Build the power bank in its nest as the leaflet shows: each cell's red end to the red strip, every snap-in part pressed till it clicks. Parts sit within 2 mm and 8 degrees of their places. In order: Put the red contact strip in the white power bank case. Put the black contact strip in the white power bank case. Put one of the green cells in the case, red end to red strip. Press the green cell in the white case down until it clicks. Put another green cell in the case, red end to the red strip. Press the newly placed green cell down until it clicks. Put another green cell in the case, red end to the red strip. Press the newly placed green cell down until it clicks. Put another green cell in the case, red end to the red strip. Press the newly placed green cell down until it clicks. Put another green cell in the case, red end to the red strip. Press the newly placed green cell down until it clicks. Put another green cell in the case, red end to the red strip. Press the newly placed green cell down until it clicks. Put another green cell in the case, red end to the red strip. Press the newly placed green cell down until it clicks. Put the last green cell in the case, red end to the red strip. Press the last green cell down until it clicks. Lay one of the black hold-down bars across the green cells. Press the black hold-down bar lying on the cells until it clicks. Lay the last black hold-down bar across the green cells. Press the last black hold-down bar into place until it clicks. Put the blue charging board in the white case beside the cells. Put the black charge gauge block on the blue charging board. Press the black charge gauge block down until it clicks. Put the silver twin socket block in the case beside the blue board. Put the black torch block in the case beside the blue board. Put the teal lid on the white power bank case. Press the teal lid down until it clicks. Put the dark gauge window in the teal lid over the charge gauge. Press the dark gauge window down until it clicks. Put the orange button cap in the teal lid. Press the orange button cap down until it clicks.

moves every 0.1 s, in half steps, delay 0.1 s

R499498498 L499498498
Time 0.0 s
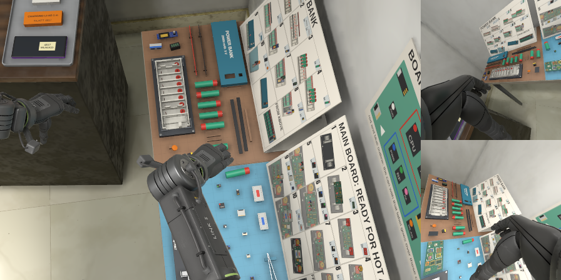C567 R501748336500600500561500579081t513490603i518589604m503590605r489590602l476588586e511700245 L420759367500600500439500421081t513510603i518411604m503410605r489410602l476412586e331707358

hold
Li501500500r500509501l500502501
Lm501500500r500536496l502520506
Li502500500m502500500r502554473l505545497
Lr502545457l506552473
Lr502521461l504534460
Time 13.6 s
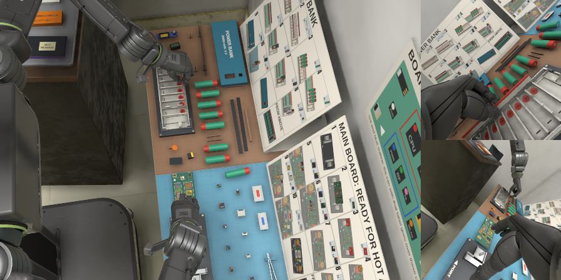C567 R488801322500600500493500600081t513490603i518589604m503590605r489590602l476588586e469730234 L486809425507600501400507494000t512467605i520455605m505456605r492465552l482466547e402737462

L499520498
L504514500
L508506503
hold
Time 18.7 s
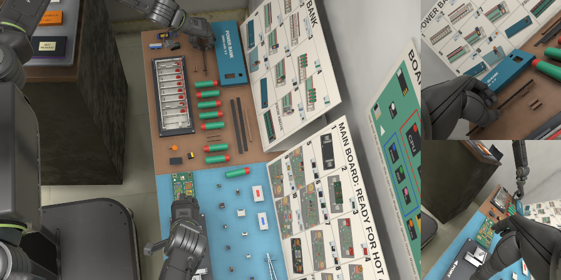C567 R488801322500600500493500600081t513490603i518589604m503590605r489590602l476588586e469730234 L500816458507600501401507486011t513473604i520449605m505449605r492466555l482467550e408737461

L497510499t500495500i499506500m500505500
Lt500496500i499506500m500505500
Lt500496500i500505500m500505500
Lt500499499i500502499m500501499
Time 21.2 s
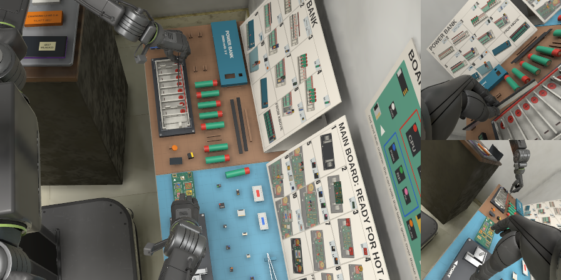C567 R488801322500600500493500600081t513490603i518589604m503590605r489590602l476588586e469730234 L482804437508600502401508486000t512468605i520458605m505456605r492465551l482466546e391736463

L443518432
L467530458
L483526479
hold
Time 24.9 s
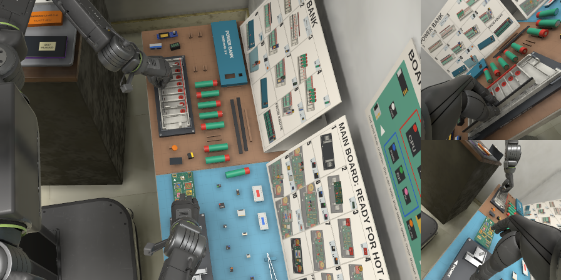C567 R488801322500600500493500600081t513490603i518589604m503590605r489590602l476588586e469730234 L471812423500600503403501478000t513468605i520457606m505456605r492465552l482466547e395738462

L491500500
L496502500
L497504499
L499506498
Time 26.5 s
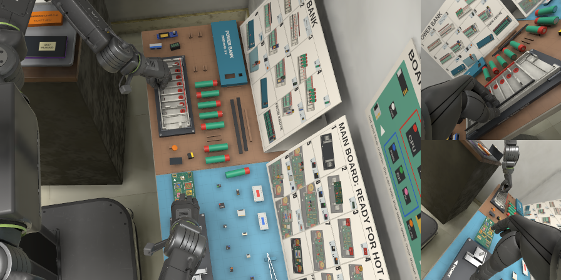C567 R488801322500600500493500600081t513490603i518589604m503590605r489590602l476588586e469730234 L470814424500600503403501478005t512471605i520455607m505453605r492465552l482466547e395738462

Lt500502499r500500502
Li500495499l500501502
Li500499499r500500502l500501502
Ll500500501
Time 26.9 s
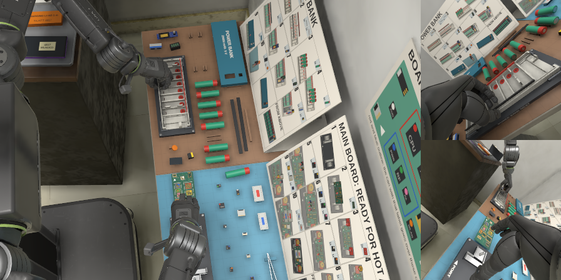C567 R488801322500600500493500600081t513490603i518589604m503590605r489590602l476588586e469730234 L470814424500600503403501478012t512473604i520448606m505449605r492466554l482467549e395738462

Ll500500501
Lr500501501
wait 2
L499482498
L499466498
L497450499
L497444499
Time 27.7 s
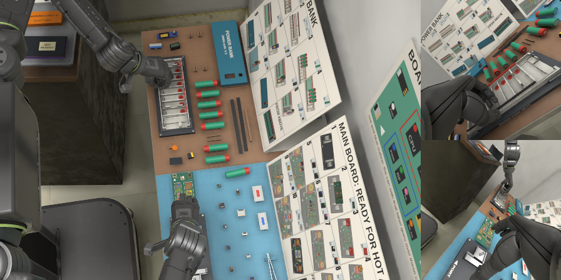C567 R488801322500600500493500600081t513490603i518589604m503590605r489590602l476588586e469730234 L471812424500600503403501478011t512473604i520449605m505449605r492466555l482467550e394738463

L497456499
hold
hold
hold
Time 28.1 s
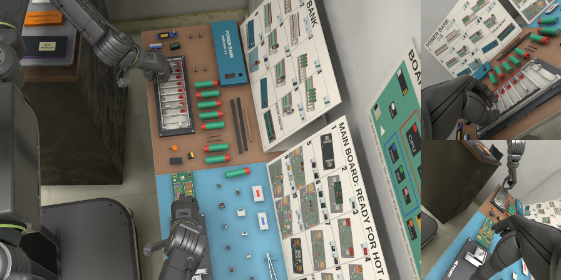C567 R488801322500600500493500600081t513490603i518589604m503590605r489590602l476588586e469730234 L470805424500600503403501478011t512473604i520449605m505449605r492466555l482467550e391737463

hold
hold
Lt500504501i500494501m500502498
Lt500515502i499482502m499511488
Lt500528501i498470500m499516472
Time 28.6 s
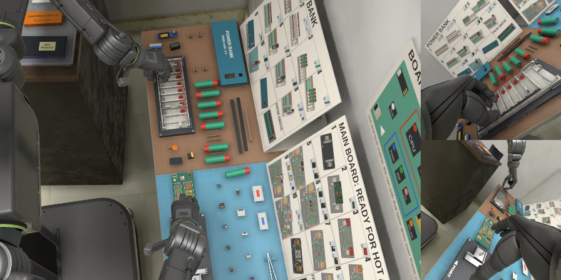C567 R488801322500600500493500600081t513490603i518589604m503590605r489590602l476588586e469730234 L470804424500600503403501478014t512475605i520446606m505451604r492466555l482467550e391737463

Lt500532499i495469498m500511464
Lt500525497i495479496m501503471
Li495490497
hold
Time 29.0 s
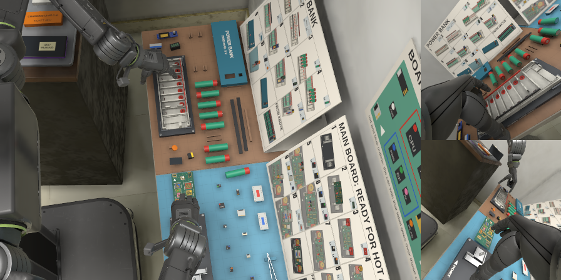C567 R488801322500600500493500600081t513490603i518589604m503590605r489590602l476588586e469730234 L470804424500600503403501478057t512507604i515413604m505464565r492466555l482467550e391737463

Lm500500498
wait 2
L507498501500510500500t500499501i500505502
L516498501500524500500t500493502i500513502
L533500504500546500500t500488501i500516501
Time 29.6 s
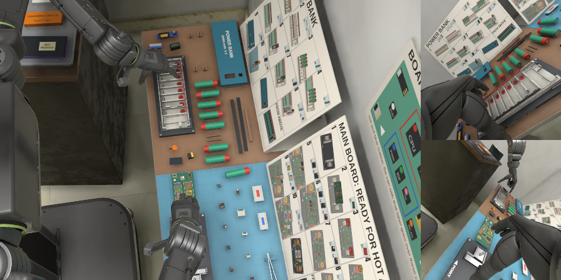C567 R488801322500600500493500600081t513490603i518589604m503590605r489590602l476588586e469730234 L471804424500600503402501479060t512511603i513412604m505464562r492466555l482467550e391737463

L549502505498568501500t500488501i500512500
L562502508498584501500t501490500i500509500
L570500511497592499500t500491499i500511500
L575498513497594499500t500490500i500512500e568492498
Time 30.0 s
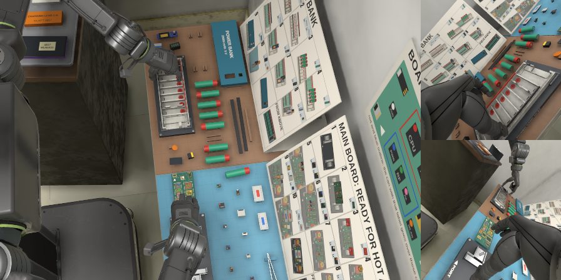C567 R488801322500600500493500600081t513490603i518589604m503590605r489590602l476588586e469730234 L477805424499600502401498510039t512497605i513429605m505464562r492466555l482467550e393736463

L578496514496596497500t500490500i500511500e587492492
L579496513498596496500t500490500i500506500
L578496509496598497500t500490500i500504500
L577496508496598497500t500500499i500504499
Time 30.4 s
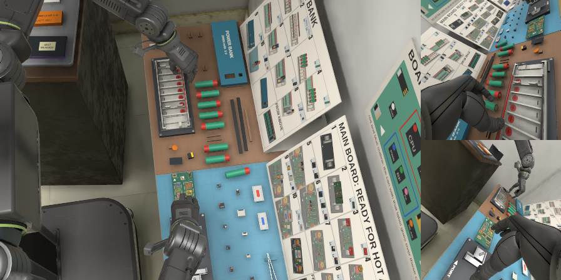C567 R488801322500600500493500600081t513490603i518589604m503590605r489590602l476588586e469730234 L489806427498600502419497559021t512486605i513441606m505464562r492466555l482467550e405736461

L575498504495598498500t501496499i501508498m500500499r500500499l500500499
L570502502496592497500t500497500i499500500m500499500r500499500l501500500
L560510500497582499500t500496500i500502500
L542522500497558499500t500493499i500504499m500500499r500500499l500500499
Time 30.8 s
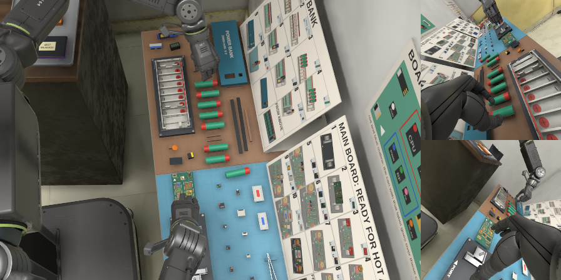C567 R488801322500600500493500600081t513490603i518589604m503590605r489590602l476588586e469730234 L501806428499600501460499592013t513481604i513447604m505464562r492466555l482467549e424739455

L524530500499536498500t499500500i500499500m500500501r500501500l500500501
L508526498t500500501i500496501
L502516499502508499500t500502501m500500501r500500501l500500501
hold
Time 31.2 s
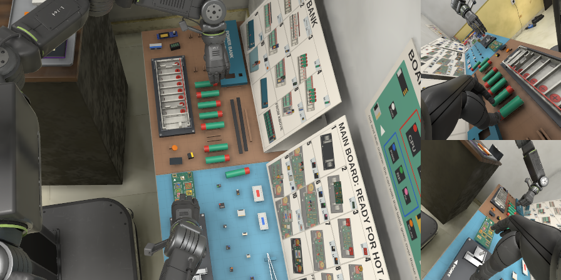C567 R488801322500600500493500600081t513490603i518589604m503590605r489590602l476588586e469730234 L507810428500600499485500599011t512478604i513446605m505463562r492467555l482467550e436744448

hold
hold
hold
L483498497499498498500e489490510
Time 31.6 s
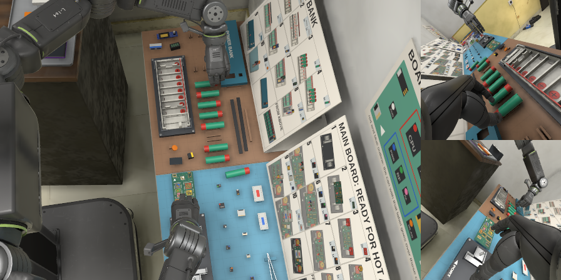C567 R488801322500600500493500600081t513490603i518589604m503590605r489590602l476588586e469730234 L507811428500600500487500599013t513478605i513443606m505463563r492466556l482467550e437745447

L471498496
L470498497499496498500
hold
L488506497
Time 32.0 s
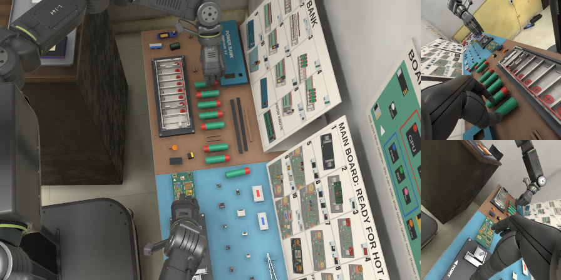C567 R488801322500600500493500600081t513490603i518589604m503590605r489590602l476588586e469730234 L504811428501600500485500599013t513478605i513443606m505463563r492466556l482467550e434743450

L495518498
L496530497
L497536499t500496500i500504500
L497530499t500494500i500506500
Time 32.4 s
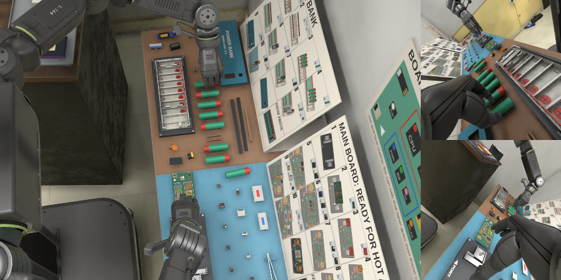C567 R488801322500600500493500600081t513490603i518589604m503590605r489590602l476588586e469730234 L503814428500600500485500599013t513478605i513443606m505463563r492466556l482467550e433744450

L497520499i500506500
Lt500495500i500507500
Lt500496499i500505499
Lt501490497i502510496m500500498r500500498l500500498
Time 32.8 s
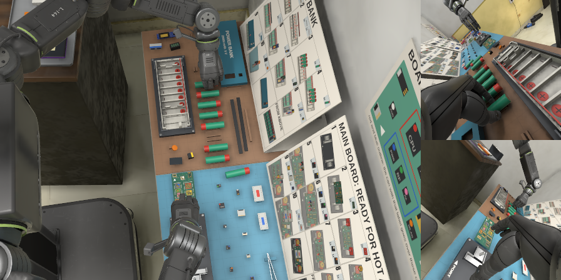C567 R488801322500600500493500600081t513490603i518589604m503590605r489590602l476588586e469730234 L503817428500600500485501599007t512475605i513448607m505463562r492466556l482467550e434746449

Lt502484495i503515494m500500497l501500498
Lt502483494i503515494r500500497
Lm500500497l501500498
Lt502485495m500500497r500500498
Lr500500498l500500498
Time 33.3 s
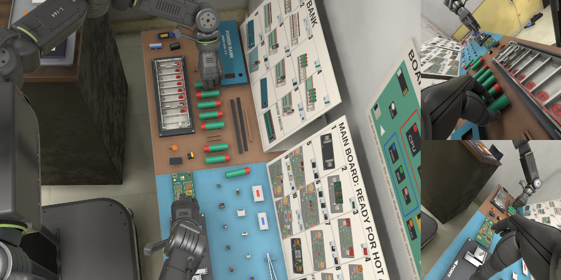C567 R488801322500600500493500600081t513490603i518589604m503590605r489590602l476588586e469730234 L503817428500600500485500599005t513474604i514449606m505463559r492466553l483467548e434746449

hold
Lt501485495m500500497r500500498l500500498
L497498499
L497478499r500500498l500499498
L496456500m500500498r500499498
